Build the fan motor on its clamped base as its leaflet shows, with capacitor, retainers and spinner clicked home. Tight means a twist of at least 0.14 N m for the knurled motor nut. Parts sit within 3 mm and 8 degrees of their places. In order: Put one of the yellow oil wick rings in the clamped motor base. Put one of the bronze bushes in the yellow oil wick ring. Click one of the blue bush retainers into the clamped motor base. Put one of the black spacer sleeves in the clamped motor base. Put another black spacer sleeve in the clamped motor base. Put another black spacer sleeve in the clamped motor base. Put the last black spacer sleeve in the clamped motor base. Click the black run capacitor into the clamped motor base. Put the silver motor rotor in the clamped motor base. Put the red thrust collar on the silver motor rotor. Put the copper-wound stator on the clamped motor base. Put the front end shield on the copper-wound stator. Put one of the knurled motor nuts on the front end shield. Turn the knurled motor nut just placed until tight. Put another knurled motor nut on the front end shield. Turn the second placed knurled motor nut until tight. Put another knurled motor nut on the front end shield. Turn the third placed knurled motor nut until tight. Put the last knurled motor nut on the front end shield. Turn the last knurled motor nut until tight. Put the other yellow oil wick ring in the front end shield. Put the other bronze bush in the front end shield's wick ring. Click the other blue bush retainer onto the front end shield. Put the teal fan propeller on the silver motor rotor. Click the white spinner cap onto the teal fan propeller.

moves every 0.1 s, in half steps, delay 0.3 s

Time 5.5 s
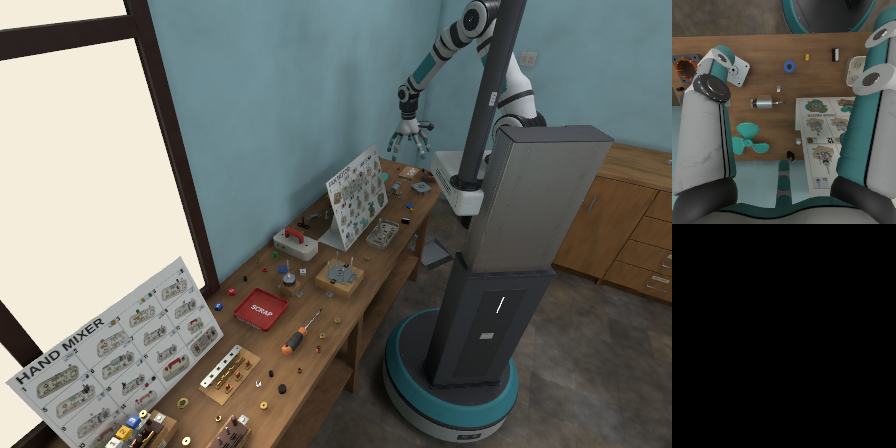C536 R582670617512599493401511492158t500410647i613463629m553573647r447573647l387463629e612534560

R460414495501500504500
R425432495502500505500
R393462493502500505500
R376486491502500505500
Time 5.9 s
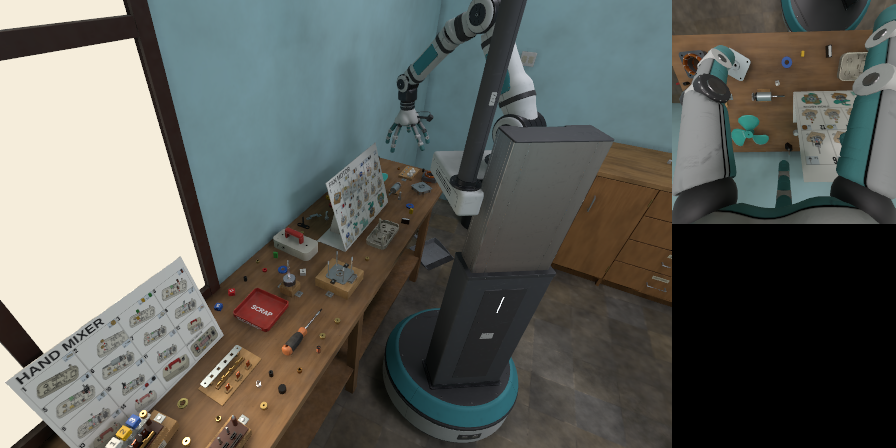C536 R578657616510599494401510492158t500410647i613463629m553573647r447573647l387463629e614530555

R376496491502500505500
R382498491
R393496491501500504500
R418496493502500505500
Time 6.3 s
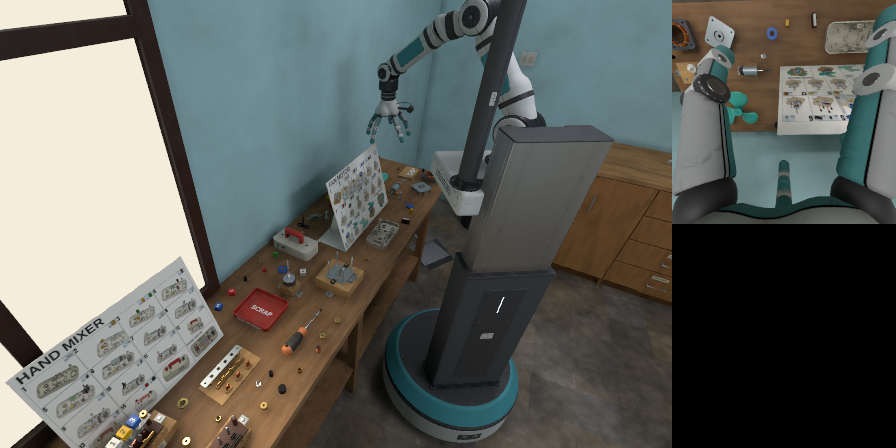C536 R554650615507600496401507492158t500410647i613463629m553573647r447573647l387463629e607531552

R445494494
R473494497
hold
hold
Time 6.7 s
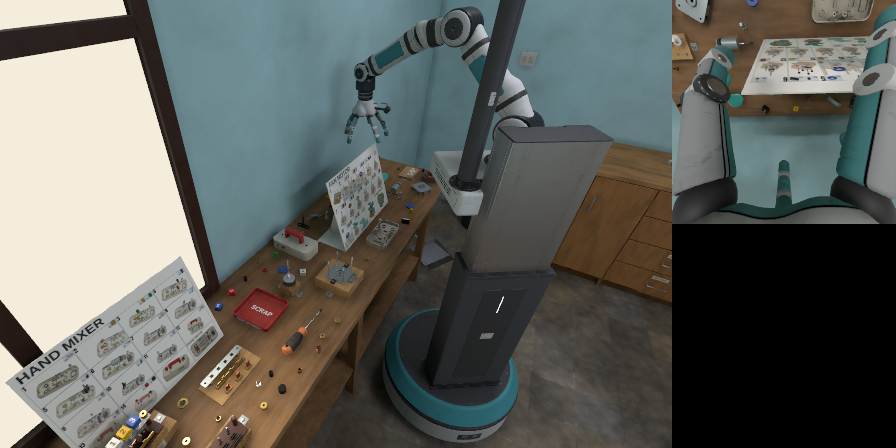C536 R532650614505600497400505492158t500410647i613463629m553573647r447573647l387463629e596539554

hold
R491498478
R476498454
R461496429
